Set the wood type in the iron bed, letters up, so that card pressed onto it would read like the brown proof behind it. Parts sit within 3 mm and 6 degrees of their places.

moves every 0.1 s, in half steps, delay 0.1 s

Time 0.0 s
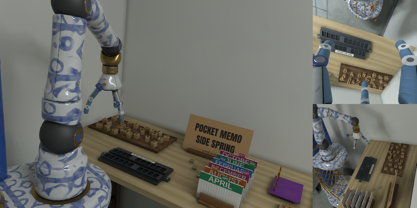C518 R460596509500600499428500569142t500418647i571541647m429541647e446501435

hold
R500494500
R500480500e500482500
R500464500e500464500
R500452500e500454500
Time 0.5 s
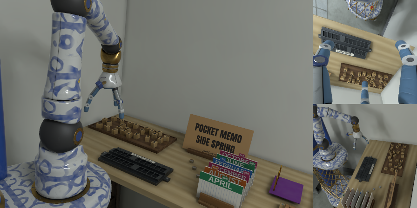C518 R460593509500600499428500569142t500418647i571541647m429541647e445500435

R500448500e499456498
R500450500e499456498
R500456500e500456500
R500462500e501456502
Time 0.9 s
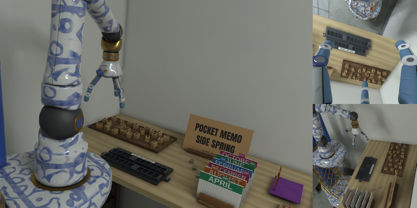C518 R460583509500600499428500569142t500418647i571541647m429541647e445491435

R502474499e502462506
hold
hold
hold
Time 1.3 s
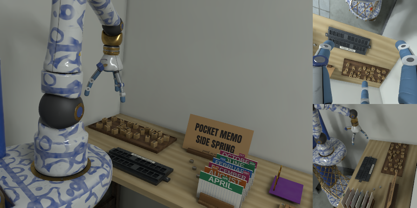C518 R460579508500600499428500569142t500418647i571541647m429541647e446483436

hold
hold
B502501502
B509505512
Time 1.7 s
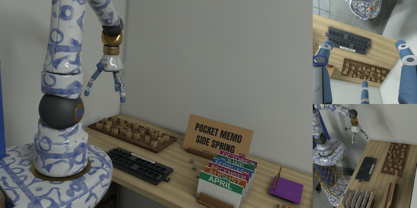C518 R460579509500600499428500569142t500418647i571541647m429541647e446483435

B519510527
B528516542
B535520551
R498500501 B537522555
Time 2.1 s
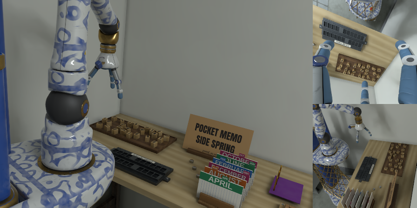C518 R455579520500600499422500563142t500418647i571541647m429541647e446483444

B535521552
B529517543
B520511528
B509505513
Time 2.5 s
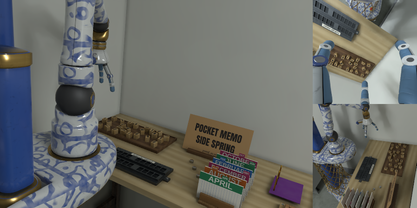C518 R443579538500600499414501551142t500418647i571541647m429541647e445483462

hold
hold
hold
hold
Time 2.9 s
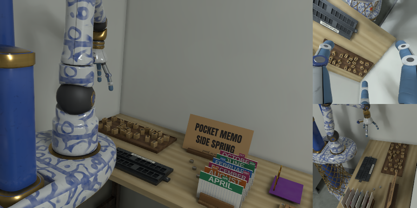C518 R441579539500600499414500550142t500418647i571541647m429541647e445483465

hold
hold
R512508515500504500500
R526516533500512500500
R546528557500520500500
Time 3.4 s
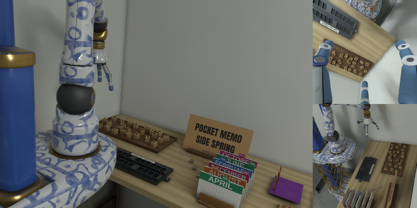C518 R442579540500600499414500551142t500418647i571541647m429541647e445484466

R562538577502526499500
R571546589502530499500
R575548593502532499500
R575548593502532499500
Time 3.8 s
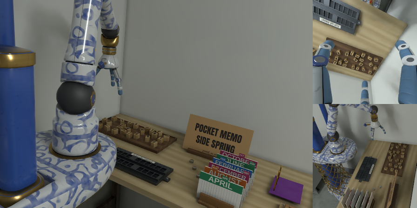C518 R454587555500600499424501565142t500418647i571541647m429541647e448488482

R576548593502532499500
R574546592502532499500
R570544587504530499500
R556534566504524499500
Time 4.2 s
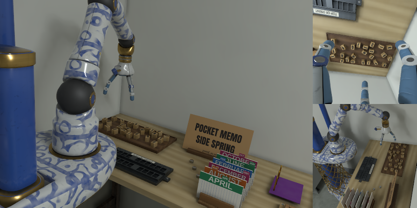C518 R469597574499600498441501581142t500418647i571541647m429541647e454499503

R536522544504516499500
R518510523
R507504508502502499500
hold
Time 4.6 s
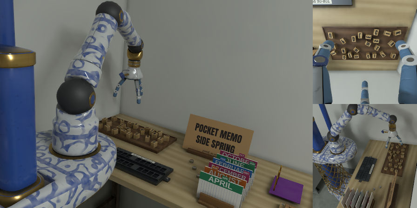C518 R477602585500600500452500588142t500418647i571541647m429541647e458508512

hold
Rt500502499i499499499m501499499
Rt500507502i490494503m510494503
Rt500514504i482490505m518490505
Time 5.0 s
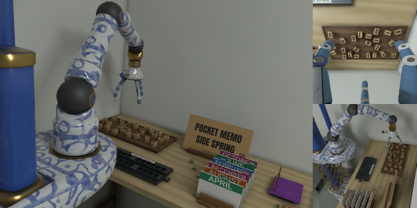C518 R477602585500600500452500588142t500420646i569540647m431540647e458508512

Rt500515504i482490505m518490505
Ri482490503m518490503
Rt500507500i482490501m518490501
Rt500506500i482490500m518490500
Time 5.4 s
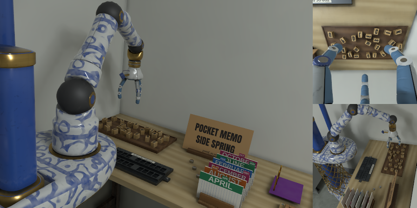C518 R477602585500600500452500588101t500436651i548528652m452528652e458508512

Rt500507500i482490499m518490499
Rt500508499i484491498m516491498
Rt500509499i485491498m515491498
Rt500510498i487492498m513492498
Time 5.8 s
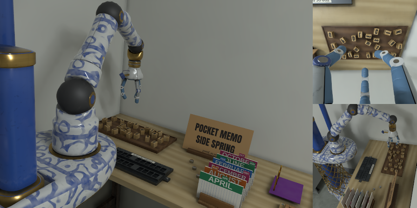C518 R477602585500600500452500588063t500445650i527516651m473516651e458507512

Rt500510497i488493497m512493497
R496500501i488493496m512493496
R487510509501494502500i491495497m509495497
R472524522501486502500
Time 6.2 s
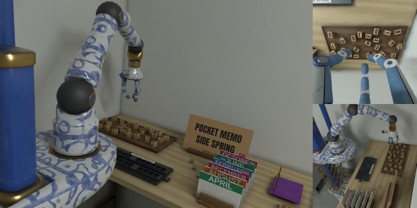C518 R477602585500600500451500587032t500456647i512507647m488507647e458508512

R450544538503476503500
R430558553506466504500
R421566561508462503500
R417570564508460505500
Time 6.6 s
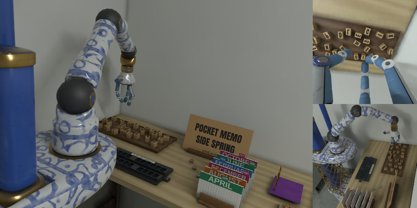C518 R465612594497600502435497576026t500457647i509505646m491505646e456514518

R417572564508460505500
R417572564510460505500
R419570563511460502500
R424564557510462503500
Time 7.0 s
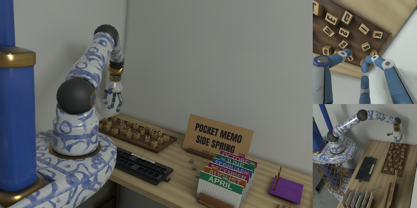C518 R448627607493600506416491554026t500457647i509505646m491505646e453528528

R440550545508470503500
R460534530507480502500
R480516516
hold
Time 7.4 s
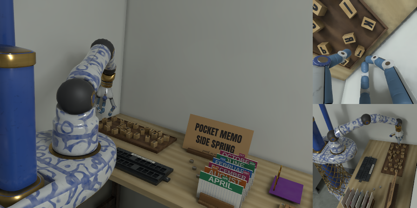C518 R437637615490599509408488537026t500457647i509505646m491505646e449542534

hold
hold
hold
R501514504
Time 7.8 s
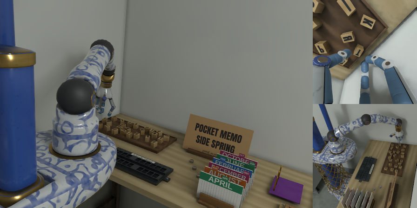C518 R437637616490599509408487537026t500457647i509505646m491505646e448543535

R503528507
R503536507
R501532502
R500524500
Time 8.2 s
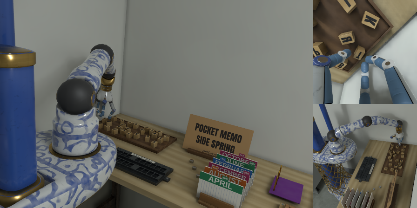C518 R437643617490599509408487537026t500457647i509505646m491505646e448548536

R500520500
R500514500
R502508499
hold
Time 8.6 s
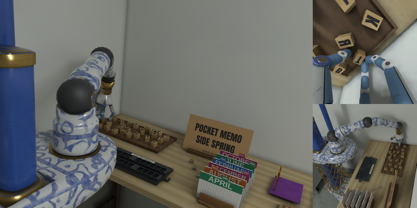C518 R437647617490599510408487537026t500457647i509505646m491505646e448551536

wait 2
Rt500508500
hold
Rt500508500
Rt500508500
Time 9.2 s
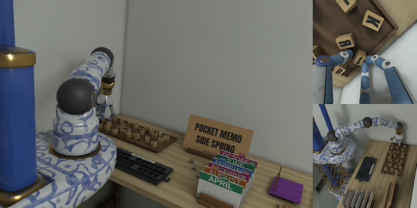C518 R437647617490599510408487537022t500462647i509505646m491505646e448551536

R500500500t500508500
Rt500507499
hold
Rt500506499
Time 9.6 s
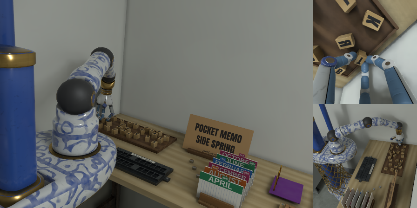C518 R437647617490599510408487537017t500471647i508505646m492505646e448551536

Rt500507499i500498501m500498501
Rt500509499
Ri500496500m500496500
Rt500508498i500494499m500494499
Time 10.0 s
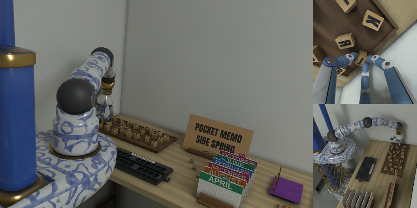C518 R437647617490599510408487537016t500474647i509507648m491507648e448551536

R500496500t500506497i499493498m501493498
R500480500
R502462495
R513444473498502501500e504432481
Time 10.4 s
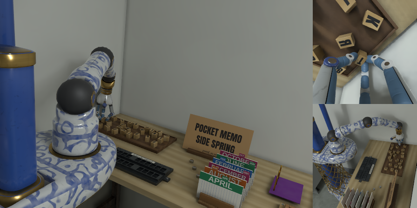C518 R437646617490599510408487537016t500473647i509505648m491505648e448550536

R527440447497502499500
R542458420495504498500
R554484400493504498500
R559498392493504498500
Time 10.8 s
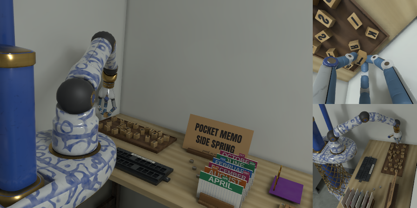C518 R442635607491599509408488538016t500473647i509505647m491505647e451532531

R558500390492504497500
R558502390492504497500
R558502390492506497500
R560502389492506497500
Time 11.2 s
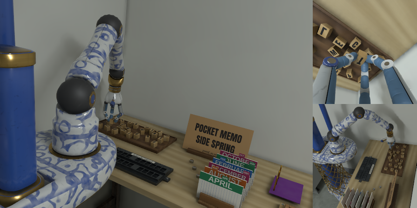C518 R454635584493600505410491542016t500473647i509505647m491505647e457517521

R558502390492504497500
R558502390492504497500
R558502390494504496500
R558502390494504496500
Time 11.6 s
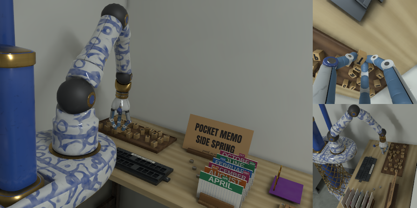C518 R467635561495600501411495545016t500473647i509505647m491505647e463508511

R558502390492504497500
R556502390492504497500
R557502392492506497500
R556506395494506496500
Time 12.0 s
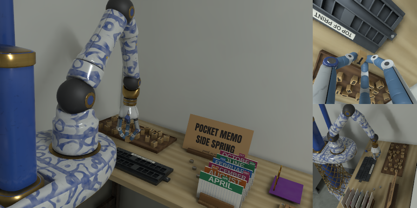C518 R479636538498600498412499548016t500473647i509505647m491505647e468501502

R552510403494504496500
R538518427495502498500
R524522456
R510516481497502499500
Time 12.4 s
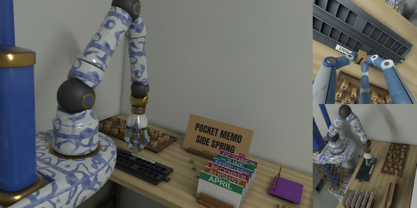C518 R489638519500600495414502551016t500473647i509505647m491505647e474500495

R502506493
hold
hold
R501502504497498497500
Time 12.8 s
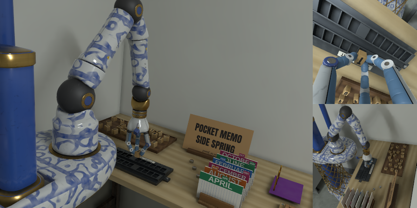C518 R491640516500600494414503552016t500473647i509505647m491505647e475501496

R500504504496498495500
R499508503497500497500
R500512500
R499514498
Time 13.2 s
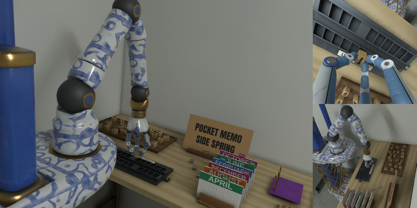C518 R491641517502600492414506551016t500473647i509505647m491505647e474502499

R500514500
R500510500
R500508500
R500504504
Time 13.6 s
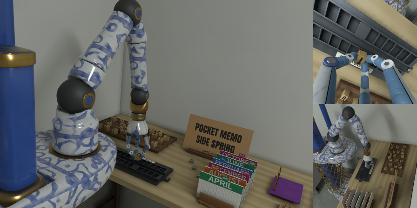C518 R491644516502600491414506551016t500473647i509505647m491505647e475504501

R498502507
R499502503506500504500
R501504497513500506500
R502504495518500508500
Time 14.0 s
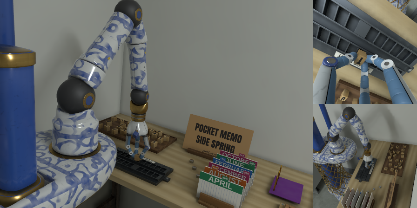C518 R490644517501600493414505551016t500472647i509504647m491504647e476504501

R502506493521500509500
R502504493518500508500
R502504493513500506500
R501502497508500503500
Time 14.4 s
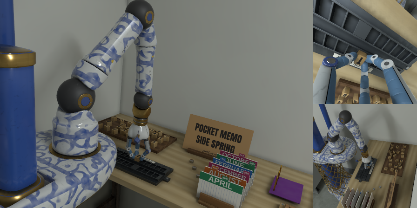C518 R491646516495600506414493551016t500472647i509504647m491504647e486504492

hold
hold
hold
Rt500492500i499502499m500502499
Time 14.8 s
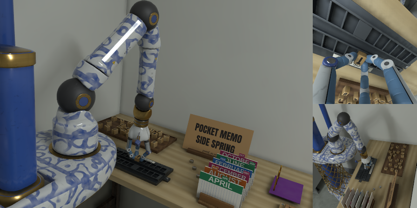C518 R491646516494599509414490551016t500472647i509504647m491504647e489504490

Rt500493499i500503499m499503499
Rt500494499i501504500m499504500
Rt500492500i501501500m500501500
Rt500490500i500499500m500499500
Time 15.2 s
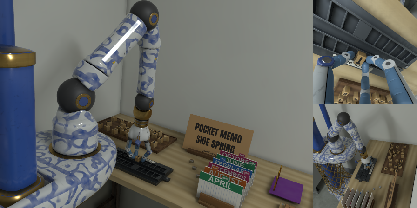C518 R491646516494599509414490551023t500465646i509507647m491507647e489505490

Rt500493500m501498500
hold
Ri500499500
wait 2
R498496501
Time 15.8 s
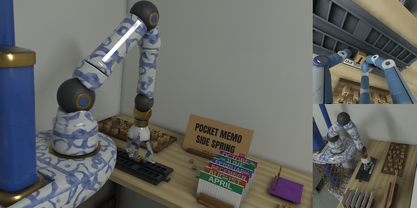C518 R491646516494599509414490551026t500457646i509505647m492505647e489505490

R496492501
R496478501
R497464508500502500500
R489456538498506501500
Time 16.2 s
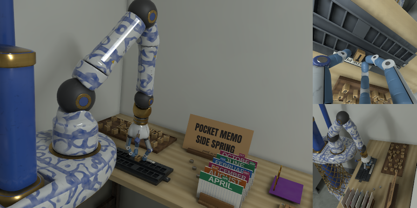C518 R490643517494599509414490551026t500457646i509505647m492505647e487503488

R478460577497512499500e442484529
R470476606496514500500e440500555
R466490618496516500500
R467496620497516499500
